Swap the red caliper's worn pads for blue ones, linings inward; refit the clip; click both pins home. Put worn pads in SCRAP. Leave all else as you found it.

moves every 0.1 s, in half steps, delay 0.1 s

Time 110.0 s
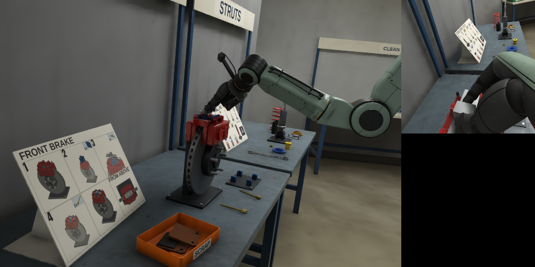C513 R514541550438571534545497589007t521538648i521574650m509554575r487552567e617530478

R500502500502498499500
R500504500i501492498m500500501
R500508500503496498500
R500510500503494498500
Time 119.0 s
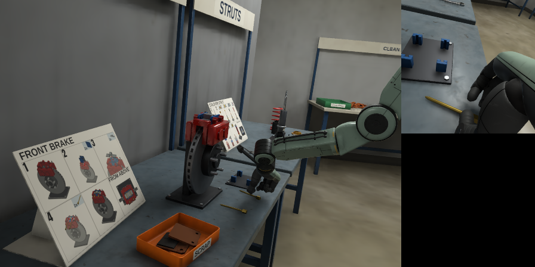C513 R564626560476594524572500570008t522537628i523576631m508552589r487548580e623531486

R499526503
R500514500
hold
hold
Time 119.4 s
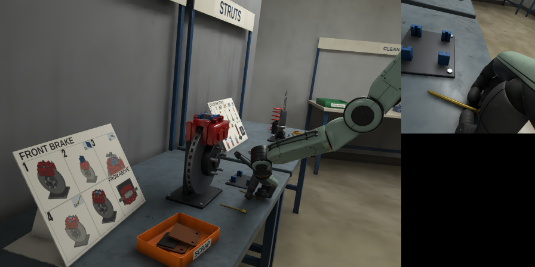C513 R564630561477594525572500569008t523537628i524576631m508552589r487548580e619528489

Rt499501501i500498500
Rt500504501i501495500
hold
Ri501495500
Rt499502500i500495500
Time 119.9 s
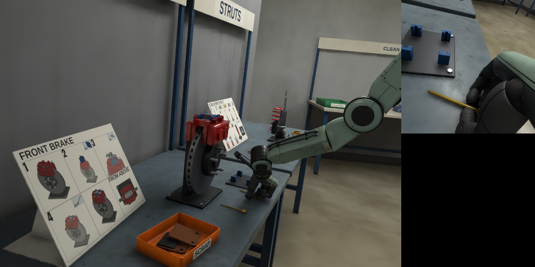C513 R564630561477594524572500569002t523541629i525570631m508552589r487548580e619528488

Rt499502500i500495500
Rt499503500i500495500
Rt500503500i501495500
Rt500504501
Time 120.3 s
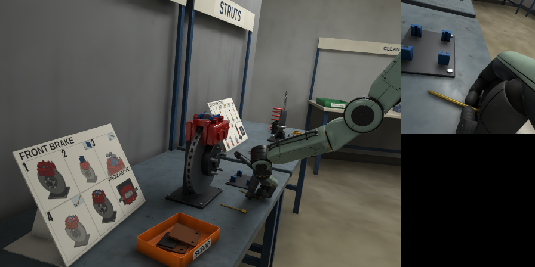C513 R564630561477594524572500569000t522544628i525565631m508552589r487548580e619528489

Rt500499500i500499499
Rt500502499i500497498m500500499r500500498
Rt500504497i501495496m500500496r500500496
Rt500505498i501494497
Rt500506498i501494497m500500496r500500496
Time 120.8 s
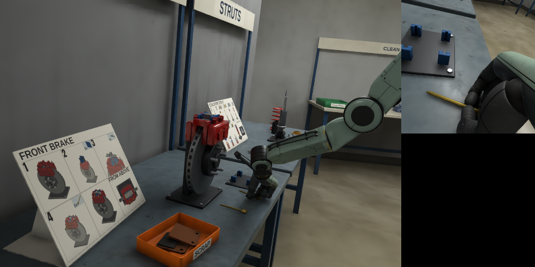C513 R564630561477594524572500569000t523545628i525563630m508552586r487548577e619529489

Rt500503499i500497499m500500496r500500497
Rm500500496r500500497
Rm500500497r500501498
hold
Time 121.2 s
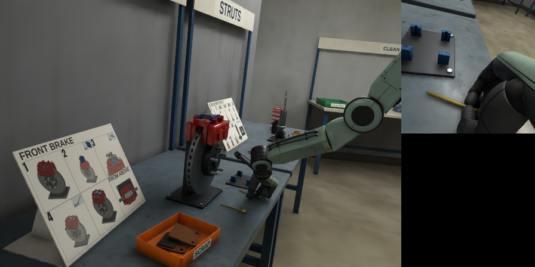C513 R564630561477594524572500569000t523544628i525563630m508553581r487549573e619529489

hold
R500494500
R500488500
R500482500
R500480500t500503499m500501499r500501499
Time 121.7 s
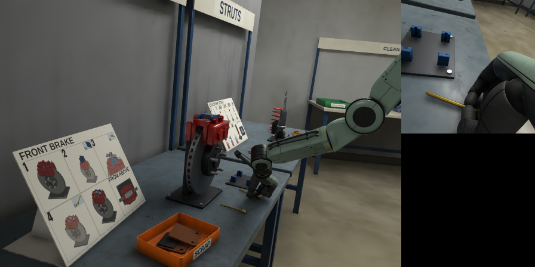C513 R564628561477594524572500569000t522545628i525563630m508553581r487549572e622530487

R500474500
R500468500
R500468500r500500499
R498470501m500500499
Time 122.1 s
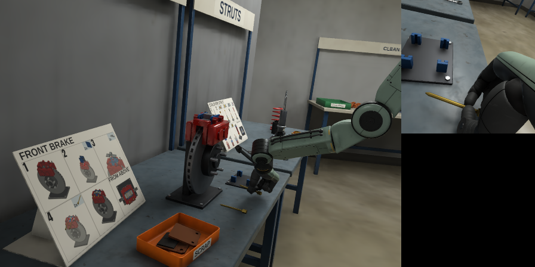C513 R564622561477594524572500569000t522545628i525563631m508553580r487550571e626532485

R500482500
hold
hold
R499490498496500505500
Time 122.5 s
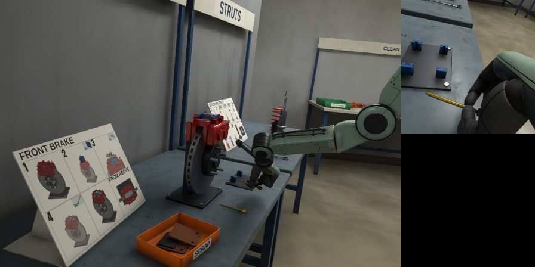C513 R564619561477594524572500569000t522545628i525563631m508553579r487550571e627532484

R497476495489498509500
R498462492479496512500
R494452490474494515500
R493448488472492516500t501503499
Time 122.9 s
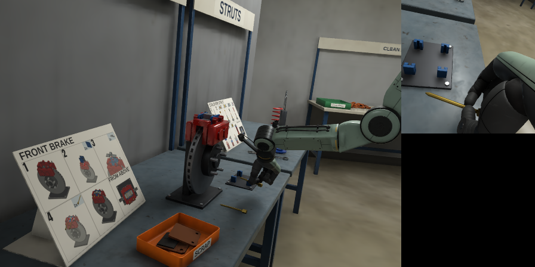C513 R563613559470594513571513570000t522545628i525563631m508553579r487550571e633535483

R492446486470492517500t501504498
R492446486469492518500i501496498m500500498r500501498
R493446488469494518500t501505498i501495498
R493448488470494517500t501506497i501495497m500500498r500501498
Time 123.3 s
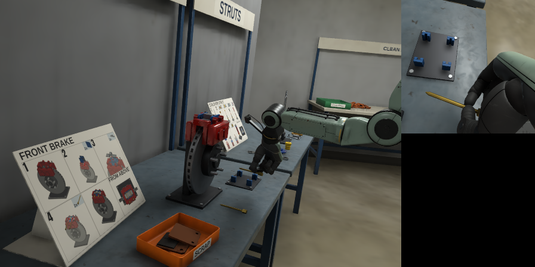C513 R561601555458590491564537568000t522545628i525563631m508554578r486551570e637536484

R490446487471492519500i501494497
R490448487469492518500m500501499
R490448487469492518500t501507497r500500499
R491448489470492517500m500500499
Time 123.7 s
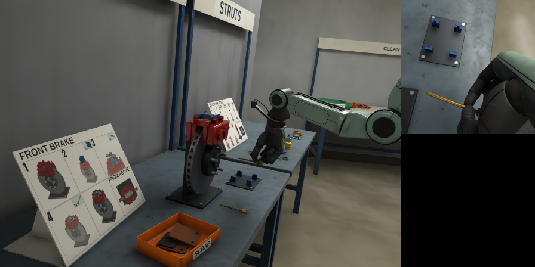C513 R559589551448579469554559560000t522545628i525563631m508554576r486551568e637535489

R493448488470492517500
R492448486469494518500
R492450486469494518500
R490450487469492518500
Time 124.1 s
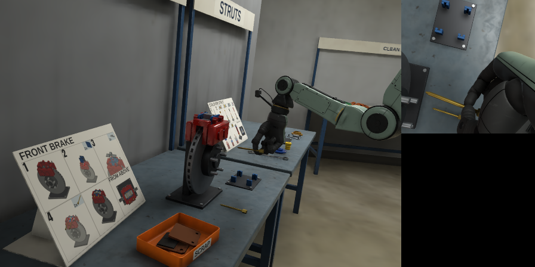C513 R556576547440563451542577547000t522545628i525563631m508554576r486551567e636533494

R490450487469492518500
R490450487469492518500
R491450484469492518500
R491450484469494518500
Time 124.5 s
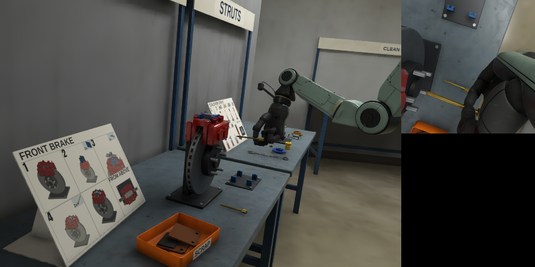C513 R554564543436542435529591530000t522545628i525563631m508554576r486551567e635530501

R488454486470494517500
R473462497474494515500
R457472506479494512500
R452486513
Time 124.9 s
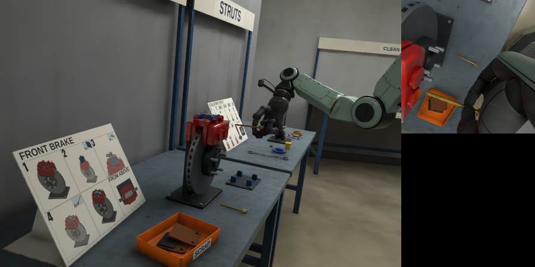C513 R550554540436520426517598512000t522545628i525563631m508554576r486551567e632526508

R461498516497500502500
R478502510
R495500503
Rt501506497
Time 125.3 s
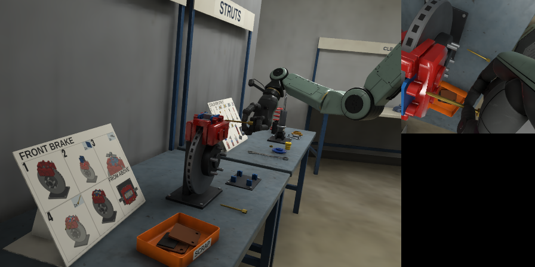C513 R542553543436516425515599508000t522545628i525563631m508554576r486551567e628523511

Rt501504498i501496498
Rt501503498i501497498m500500502r500500501
Rr500499502
Rm500499503
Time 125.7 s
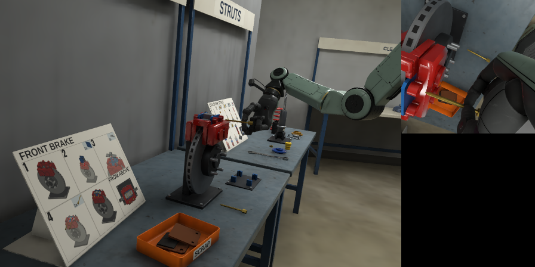C513 R543553543436516425515599509000t523545628i525563631m508554577r486551568e628524511

Rr500499502
hold
hold
R498500501501498502500
R498498504502496503500
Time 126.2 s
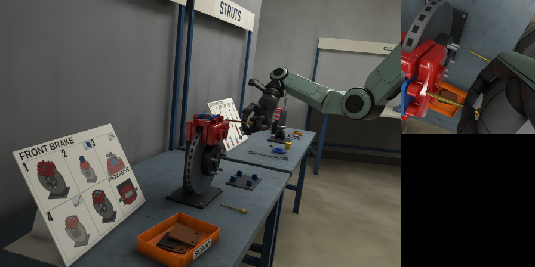C513 R543553543436516425514599509000t523545628i526563631m508553579r487550570e628523511

R494498506
R492500507
R490500506
R489500504
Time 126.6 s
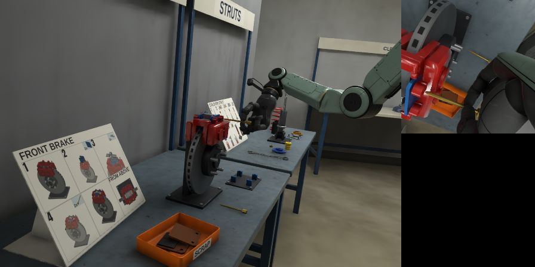C513 R541553544437516424513599510000t523545628i526563631m508553579r487550570e627522513

R490500503503500498500
R491498505508500498500
R490498506510500497500
R489498504509502495500
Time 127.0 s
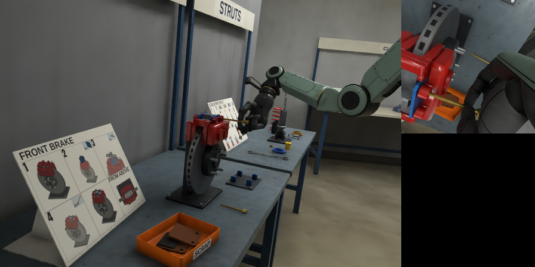C513 R539553545437520425515598514000t523545628i526563631m508553579r487550570e625521513

R489498504509502495500
R489500504511500496500
R487498505511500496500
R487498505510500494500
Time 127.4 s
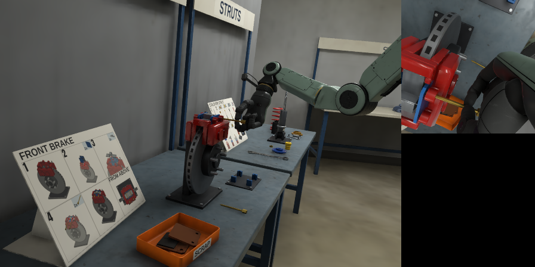C513 R536553546438528427518596522000t523545628i526563631m508553579r487550570e623520513

R489498504510500494500
R489498504511500496500
R487498505511500496500
R487498505510500494500
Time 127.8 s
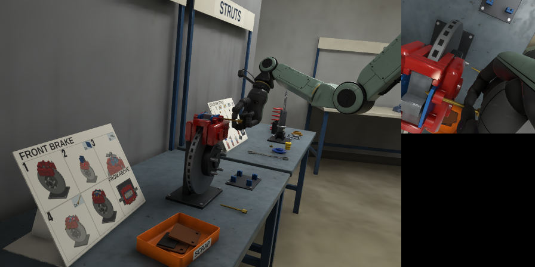C513 R533553548439536429521593530000t523545628i526563631m508553579r487550570e620519512

R490498506510500494500
R490500506511500496500
R487500505511500496500
R484498504511500496500t502505498i501496498m500501499r500501499
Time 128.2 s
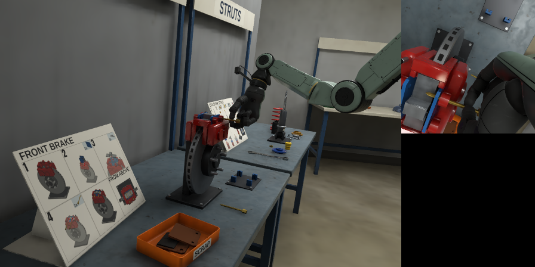C513 R532553549441544433525589537000t522545628i525563631m508553579r487550570e618519512

R482498505510500494500i500495498m500501498r500501498
R485500506509500495500t502506498i500494497
R490500503t502507497m500500498
R495498503503502501500i501493496r500501499
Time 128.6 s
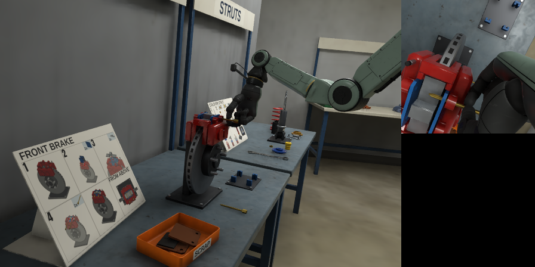C513 R529554550442550435528586542000t522545628i525563631m508554577r487551568e616518511

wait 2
Rt502506497i501494497
Rt501502499i501498499
Rt500499500i500501500
hold
Rt500498500
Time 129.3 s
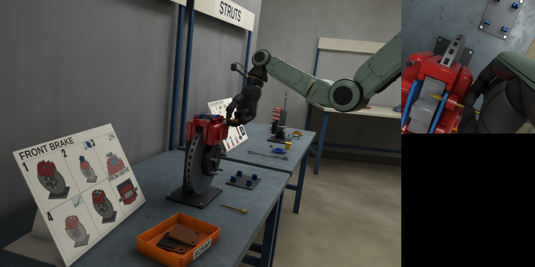C513 R529553550442550436528586543000t522545628i525564631m508554576r486552568e616518511

Ri500502500
Rt500497500i499504500
Rt500494500i499510500m500499503r500499503
Rt500491500i498515499m500500507r500498506
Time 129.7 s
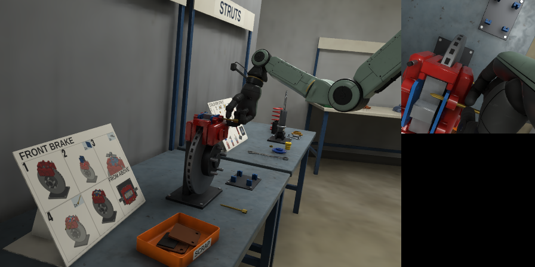C513 R529553550442550436528586543000t522541628i525567630m508553577r487552568e616518511

Rt500491502i498516500m500500507r500499506
Rt500496500i498513500m500500507r500499506
Rm500499506r500499505
Rt501502499m500499505r500498505
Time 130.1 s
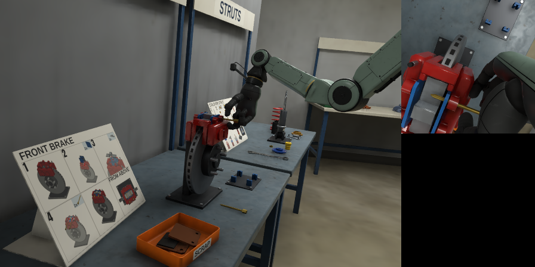C513 R529553550442550436528586543016t522534629i523584630m508553586r487550577e616518511

Rt500501500i500499500
Ri500497500
Ri501495500
Ri500495500
Ri500495501
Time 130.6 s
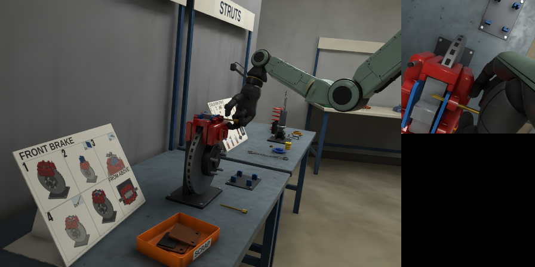C513 R529553550442550436528586543013t522534629i523581630m508552589r487548580e616518511

Ri500496501
Ri500497500
hold
R502500496504502500500i500498499
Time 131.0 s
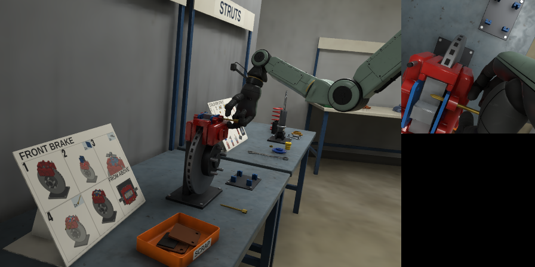C513 R529553550442550436528586543011t522535629i523578631m508552589r487548580e616518511

R509500492510504501500
R515502489512504505500
R519502489514506504500i500501500
R519502489514508504500
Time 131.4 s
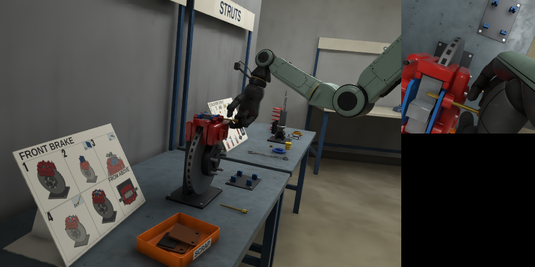C513 R532554549438554443528583549011t522535629i523576630m508552589r487548580e620523505

R516500488514508504500
R515502489514506504500i500501500
R516502488514506504500
R516500488512508505500
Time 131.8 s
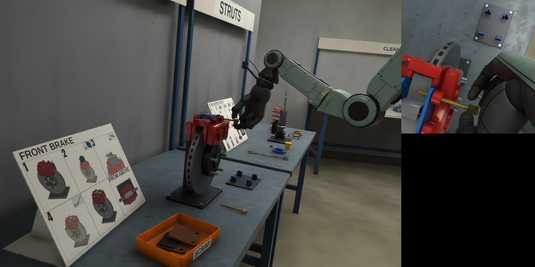C513 R535554547434558453528578556011t522535629i523578630m508552589r487548580e626528498

R517500490512508505500
R517502490514506504500
R516502488514506504500
R516502488514508504500
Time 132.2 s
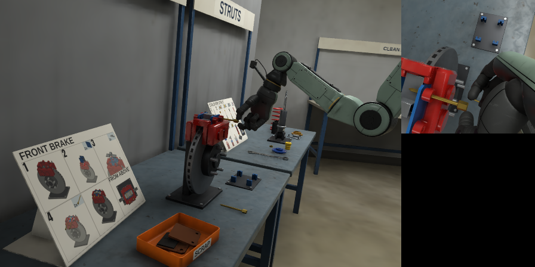C513 R539554545430560463529573562011t522535629i523578630m508552589r487548580e632533491

R515502489514508504500
R515502489512506505500
R514502492511506503500
R509500495
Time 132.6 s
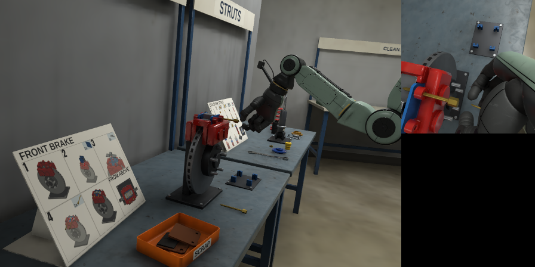C513 R542555543426561473531567568011t522535629i523578630m508552589r487548580e638536485

hold
hold
Rt500501500i500499500
Rt500505500i500495500
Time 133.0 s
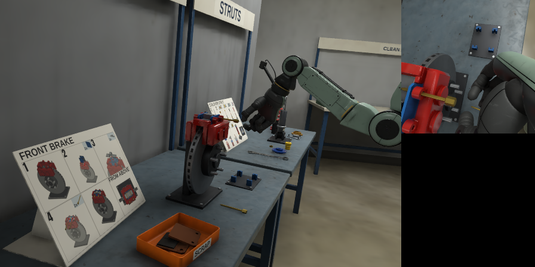C513 R542555543426562473531567568011t522535629i523578630m508552589r487548580e638536484

R500500500501500502500
Ri500495500
R500500500500500500500i500495500
Rt500501500i500495500
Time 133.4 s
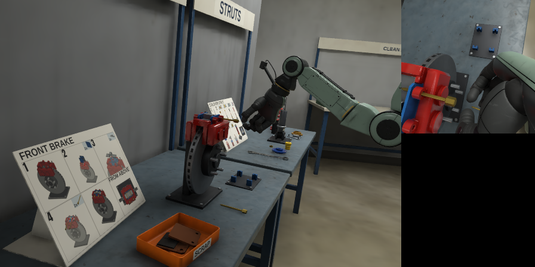C513 R542555543426561473530567568003t522540629i524572631m508552589r487548580e639536484

Rt500501500i500495500
Rt500503500i500495500
Rt500504500i500495500
Rt500505500i500495500
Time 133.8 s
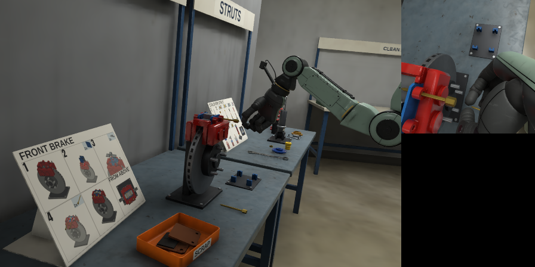C513 R542555543426561473531567568000t522542629i525565631m508552589r487548580e638536484

Rt500505500i500497500
Rt500504500
Rt500505500
Rt500501499i500498499
Rt501503498i501496498m500500497r500500497
